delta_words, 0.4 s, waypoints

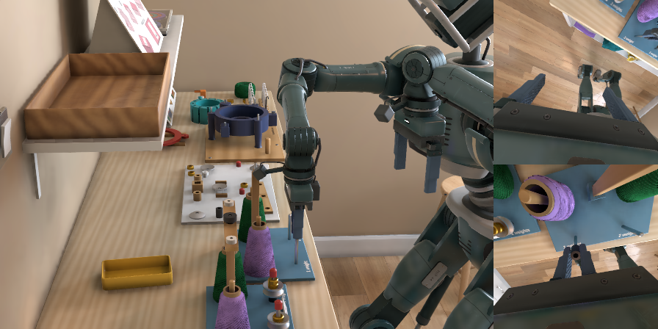R 108 737 1483, -1 100 0, -7 0 100, 16. L 313 529 1299, 0 100 0, -27 0 96, 110. Base. Camera 830, 0 36 93, 100 0 0

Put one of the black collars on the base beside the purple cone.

R down 11 close 6 L right 0 B500500500
